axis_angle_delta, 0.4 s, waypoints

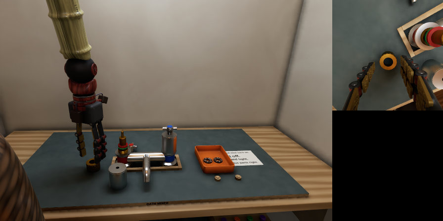R 544 32 77, 1 0 -100, -22 -97 0, 58. Base. Camera -3 -287 448, 93 12 -34, 14 -99 3

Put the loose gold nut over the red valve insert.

position: 0.2 -0.1 -4.2; rotation: 0.14 0.95 -0.29 0.1
base: 0.0 0.0 0.0
